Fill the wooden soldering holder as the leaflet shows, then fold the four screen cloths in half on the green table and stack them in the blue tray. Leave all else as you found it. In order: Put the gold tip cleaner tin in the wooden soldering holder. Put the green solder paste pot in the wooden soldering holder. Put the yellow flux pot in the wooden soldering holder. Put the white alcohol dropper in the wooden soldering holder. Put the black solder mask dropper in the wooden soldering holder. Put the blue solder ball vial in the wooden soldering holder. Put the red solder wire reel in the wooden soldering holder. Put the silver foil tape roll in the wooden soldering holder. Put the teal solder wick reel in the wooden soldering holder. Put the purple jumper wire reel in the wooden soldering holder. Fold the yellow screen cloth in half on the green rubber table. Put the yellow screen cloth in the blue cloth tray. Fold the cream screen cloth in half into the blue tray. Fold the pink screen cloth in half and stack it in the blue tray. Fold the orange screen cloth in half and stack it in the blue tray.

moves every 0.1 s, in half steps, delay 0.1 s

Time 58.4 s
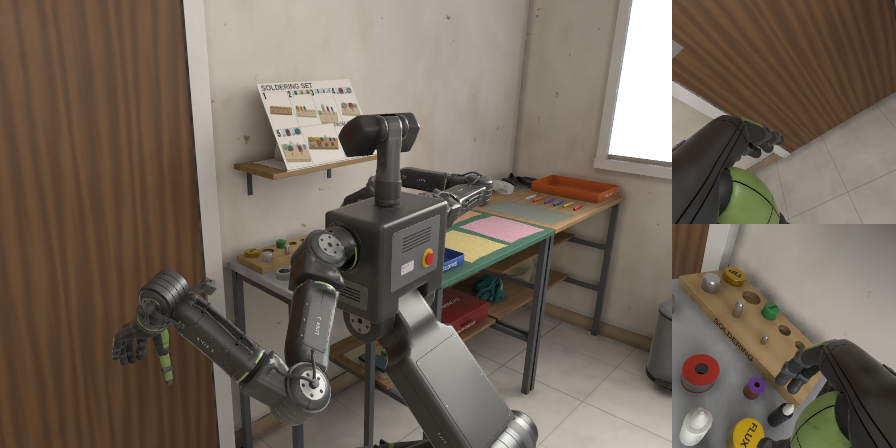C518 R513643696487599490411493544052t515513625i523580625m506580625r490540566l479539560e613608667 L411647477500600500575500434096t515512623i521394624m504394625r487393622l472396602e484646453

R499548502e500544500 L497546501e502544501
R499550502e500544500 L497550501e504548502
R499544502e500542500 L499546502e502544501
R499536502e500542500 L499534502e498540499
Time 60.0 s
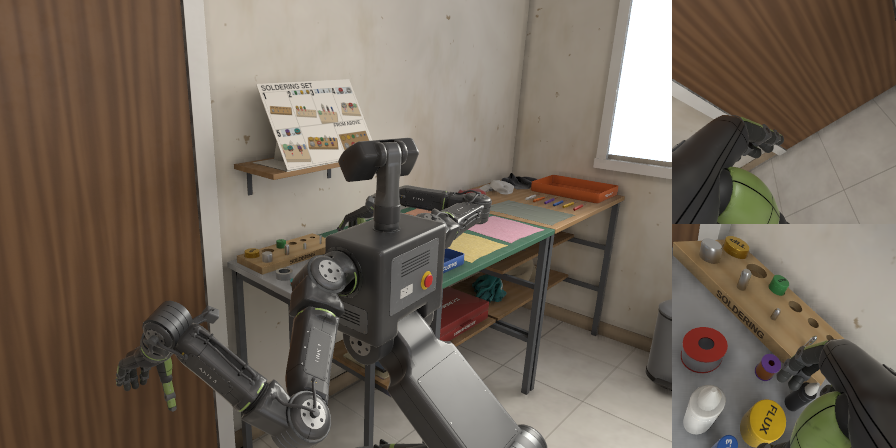C518 R514660696488599491414494550061t515509625i523585625m506585625r490540566l479539560e613622667 L411661477500600500575500434096t515512623i521394624m504394625r487393622l472396602e483659453

R499518502498508499500
R499522502
R499524502
R499526502
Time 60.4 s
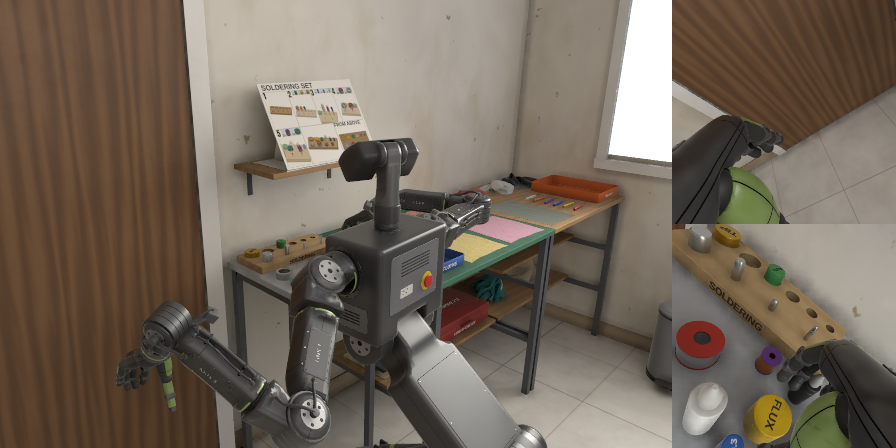C518 R514664696488599491416495553061t515509625i523585625m506585625r490540566l479539560e613622667 L411661477500600500575500434096t515512623i521394624m504394625r487393622l472396602e483659453

R500520500
R500516500
R499508502
hold
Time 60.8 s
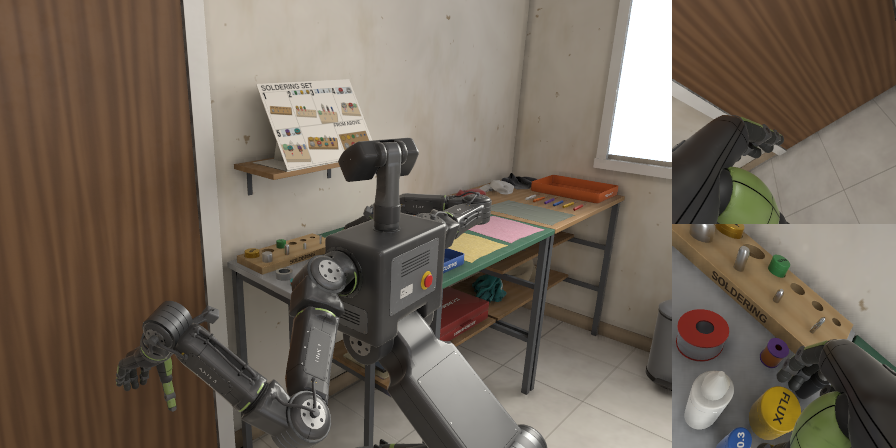C518 R514669696488599491416495553061t515509625i523585625m506585625r490540566l479539560e613622667 L411661477500600500575500434096t515512623i521394624m504394625r487393622l472396602e483659453

hold
R499500502t500502500i500497500m500498500
Rt500505500i500495500m500495500
Ri500495500
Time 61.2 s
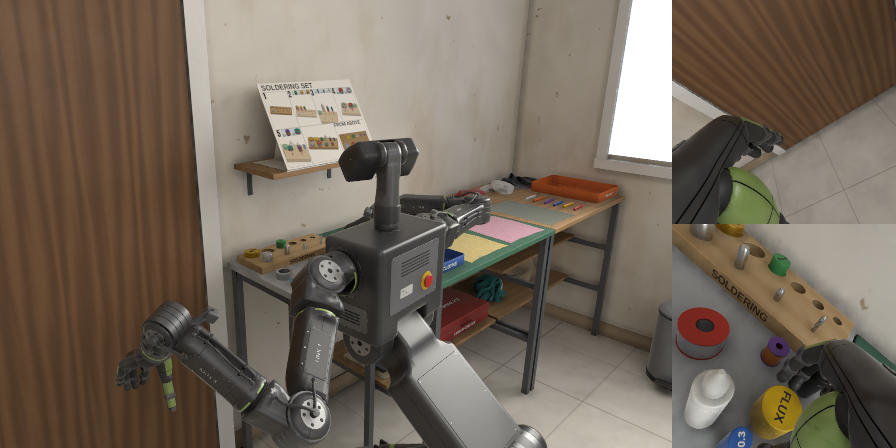C518 R514669696488599491416495553059t515510625i523583625m506584625r490540566l479539560e613622667 L411661477500600500575500434096t515512623i521394624m504394625r487393622l472396602e483659453

Rt500504500i500495500m500495500
Rt500503500i500495500m500495500
Rt500504500i500495500m500495500
Rt500504500i500495500m500495500
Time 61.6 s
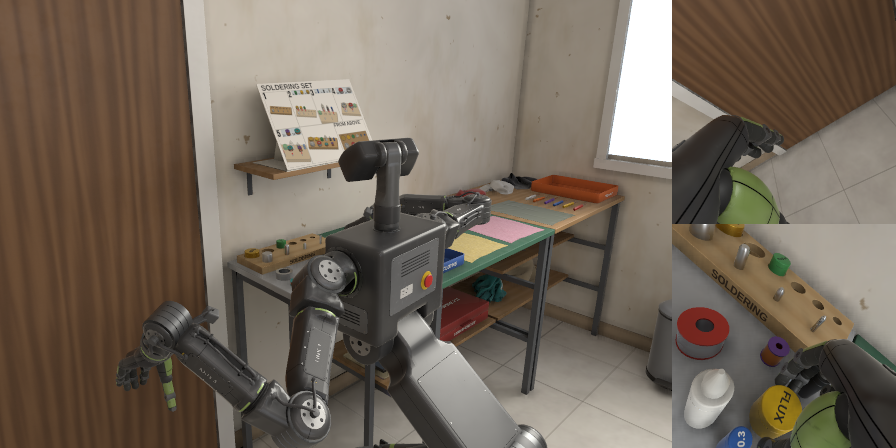C518 R514669696488599491416495553046t515515625i523576625m506576625r490540566l479539560e613622667 L411661477500600500575500434096t515512623i521394624m504394625r487393622l472396602e483659453

Rt500504500i500495500m500495500
Rt500505500i500495500m500495500
Rt500500499i500501500m500495500
Rt501504499i500499500m500499500
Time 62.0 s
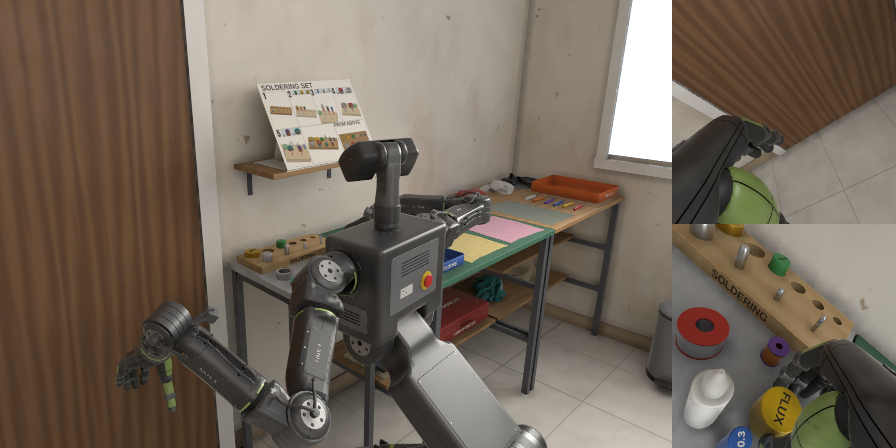C518 R514669696488599491416495553040t515518625i524572626m506572625r490540566l479539560e613622667 L411661477500600500575500434096t515512623i521394624m504394625r487393622l472396602e483659453

Rt501509498i500497499m500499499r500500498l500501498
Rr500500497l501500497
Rt500507499m500497499r500500497l501500497
Ri499496500r500500497l500500497
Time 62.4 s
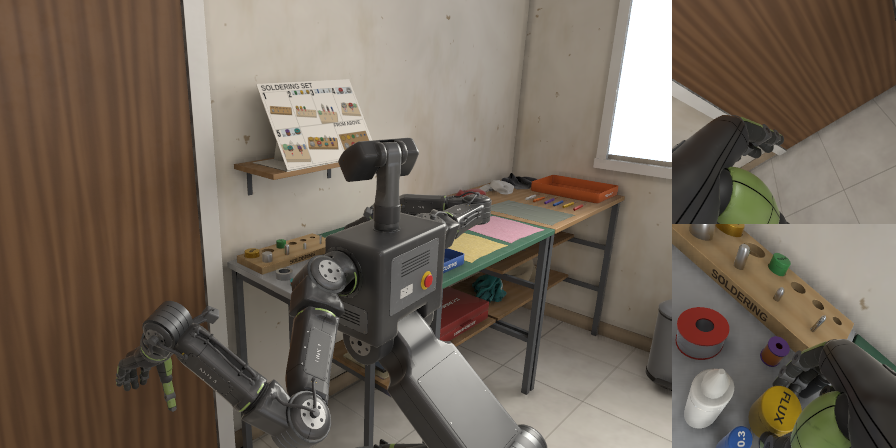C518 R514669696488599491416495553039t515519624i524573625m506572625r490540564l479539557e613622667 L411661477500600500575500434096t515512623i521394624m504394625r487393622l472396602e483659453

Rr500500497
Rr500500497l500501498
Ri500496499r500501498l500501498
R499494502t500507499r500501498
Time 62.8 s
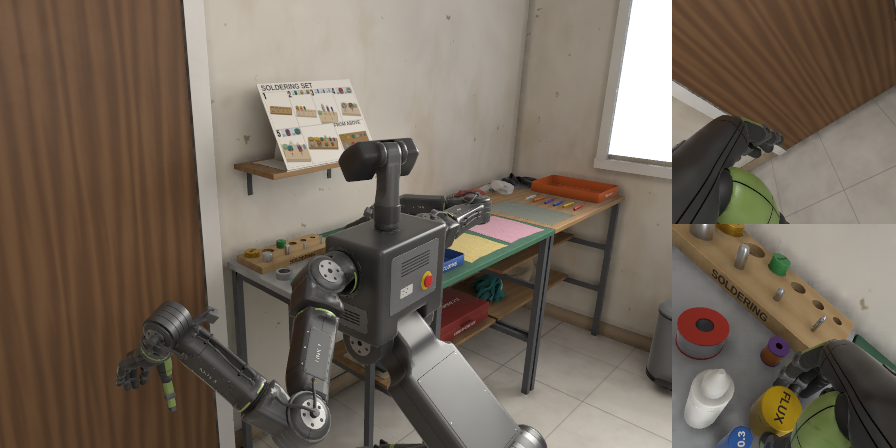C518 R514669696488599491416495553039t515519624i523573626m506572625r490540560l479540554e613622667 L411661477500600500575500434096t515512623i521394624m504394625r487393622l472396602e483659453

R499486502l500501498
R499476502m500496499r500501498
R497468501t501508499
R497464501r499501499
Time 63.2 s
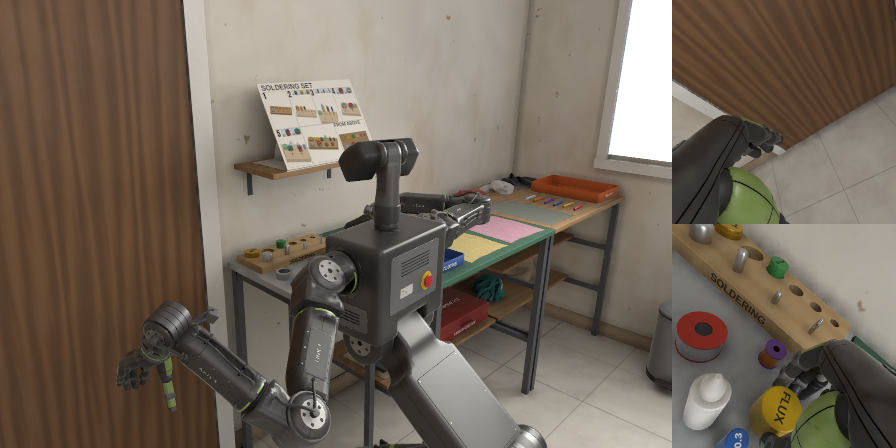C518 R514665697488599491416495553038t515519624i524572625m506572625r490541558l478541552e613622667 L411661477500600500575500434096t515512623i521394624m504394625r487393622l472396602e483659453

R495464502i499496499
R482466500502502501500t501509499i499495499r500501499
R466468497505506503500l500501499
R452474495506510505500r500501499
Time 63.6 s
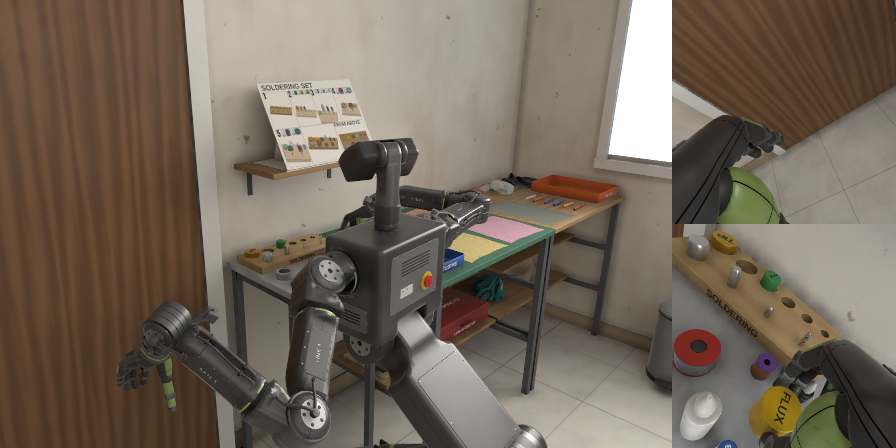C518 R512657696487599492416494554038t515519624i524572625m506572625r490542557l478541552e611620669 L411661477500600500575500434096t515512623i521394624m504394625r487393622l472396602e483659453

R441484494506512505500e460476523
R434490495506512505500e451468528
R434490495508512506500e450472527
R435492494508512506500
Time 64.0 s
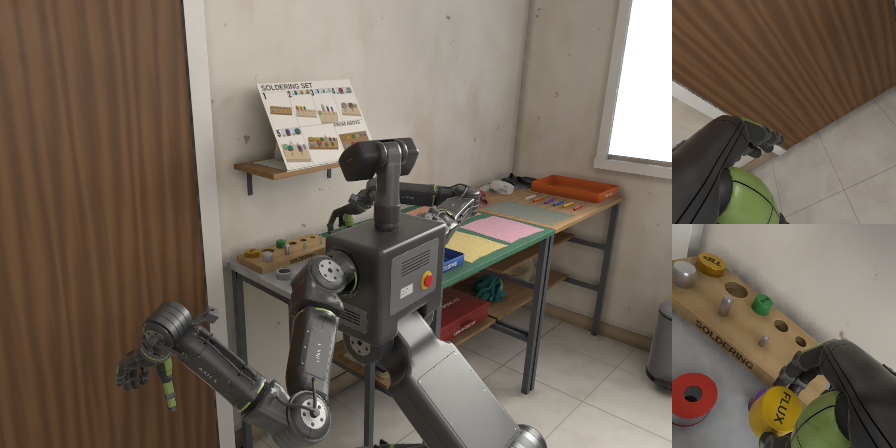C518 R497654695483598500423487562038t515519624i524572625m506572625r490543556l478542551e601615674 L410661477500600500575500434096t515512623i521394624m504394625r487393622l472396602e484659453

R433492493507512508500
R434490495507514508500
R435492496508514506500
R435492496508512506500
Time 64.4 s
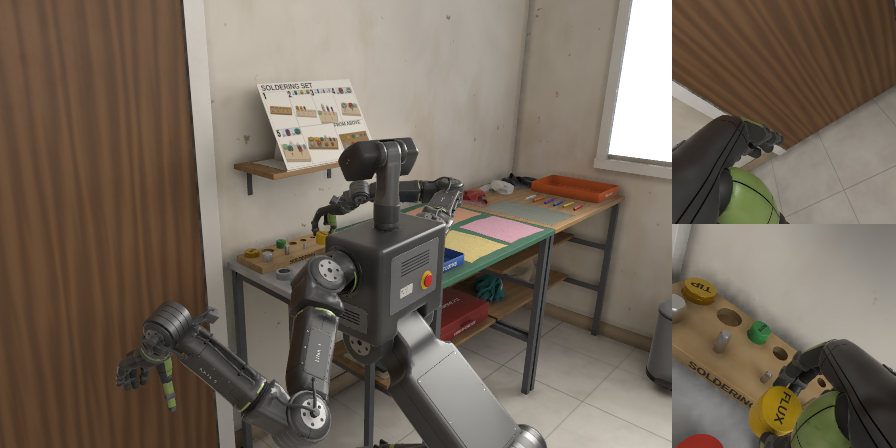C518 R484652694479597506429480567038t515519624i524572625m506572625r490543556l478542551e588610680 L410661477500600500575500434096t515512623i521394624m504394625r487393622l472396602e484659453

R435494498506512505500
R439496502506512505500
R440500505505512504500e432484508
R444502507505512504500
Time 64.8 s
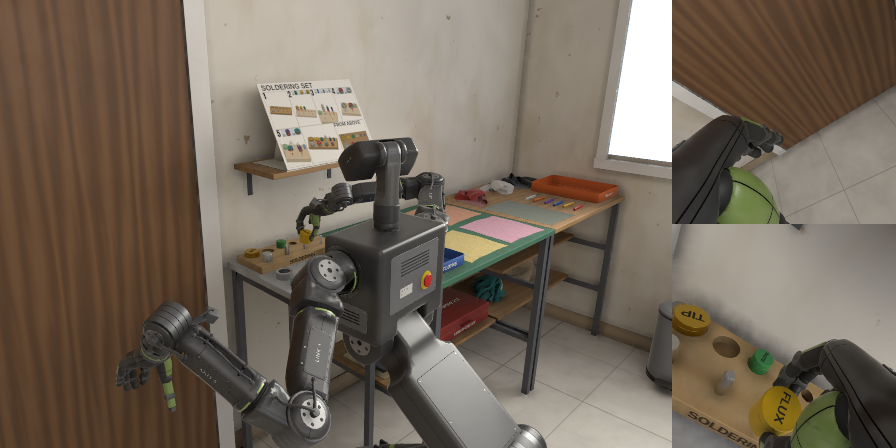C518 R470651693476596513436474572038t515519624i524572625m506572625r490543556l478542551e573607682 L410661477500600500575500434096t515512623i521394624m504394625r487393622l472396602e484659453

R443500509505512503500
R441500508504512502500
R441500508505512504500
R444504507505512504500
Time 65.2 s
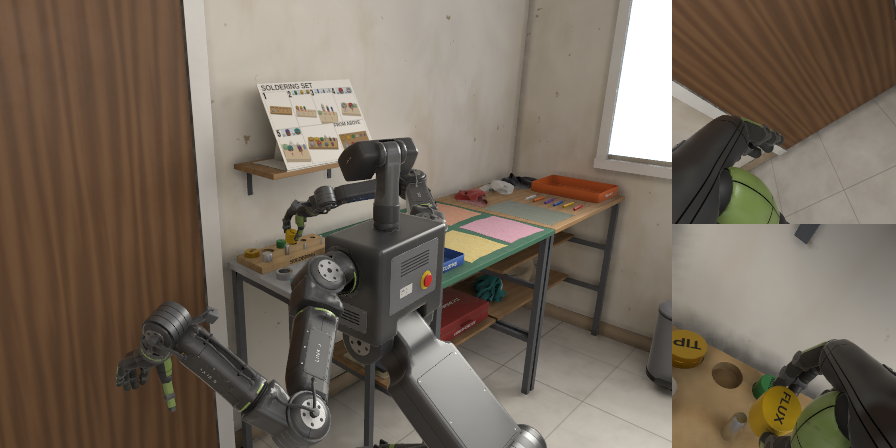C518 R457651695475595517443471577038t515519624i524572625m506572625r490543556l478542551e558606682 L410661477500600500575500434096t515512623i521394624m504394625r487393622l472396602e484659453

R446504508505512504500
R451506510499510502500
R461512513493506497500
R470516512487502494500
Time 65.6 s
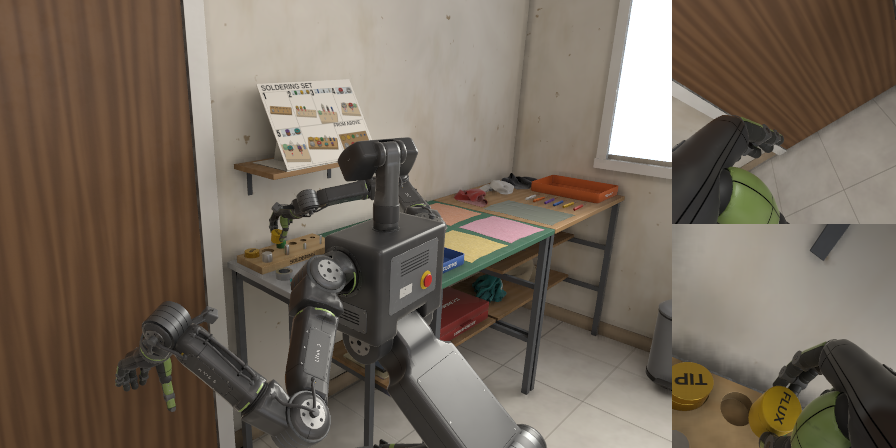C518 R446653696475595520450470581038t515519624i524572625m506572625r490543556l478542551e546607681 L410661477500600500575500434096t515512623i521394624m504394625r487393622l472396602e484659453

R476518513483500494500
R478518514483498494500
R478518514483498494500
R483520512484500492500
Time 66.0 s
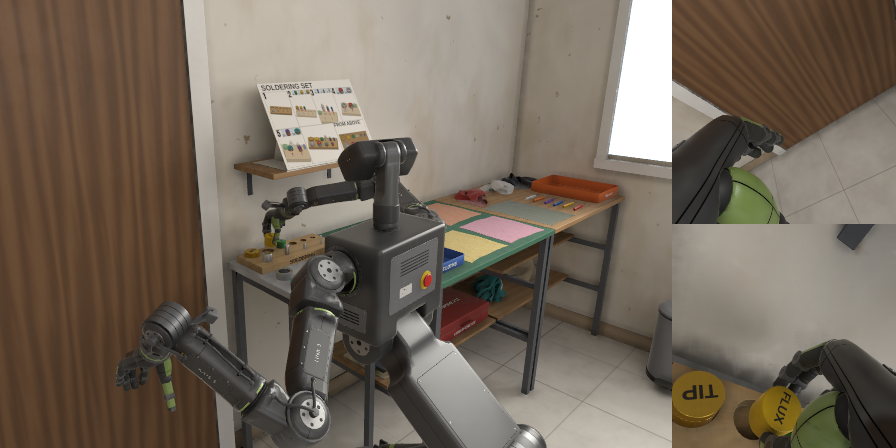C518 R440657699480598508448483584038t515519624i524572625m506572625r490543556l478542551e539608679 L410661477500600500575500434096t515512623i521394624m504394625r487393622l472396602e484659453

R489520508486500493500
R495514506491500496500
R498510504493500497500
R499506502
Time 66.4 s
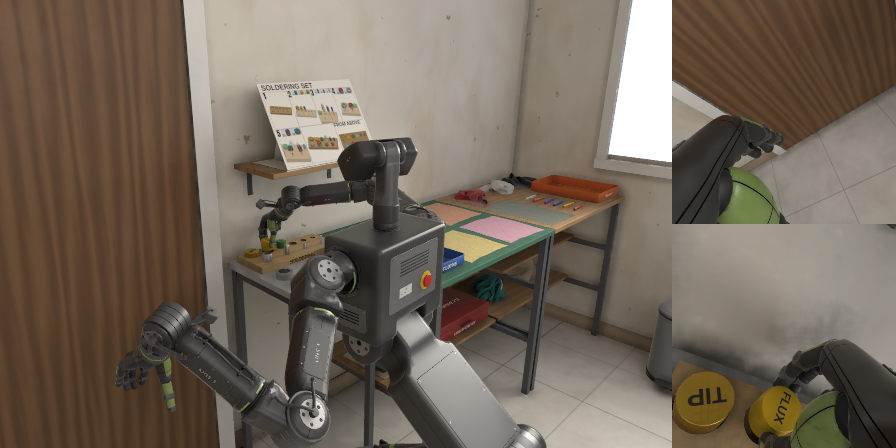C518 R438661700485599498448494585038t515519624i524572625m506572625r490543556l478542551e536610678 L410661477500600500575500434096t515512623i521394624m504394625r487393622l472396602e484659453

Rt500509499m500495498r500500499
R502498501
hold
hold
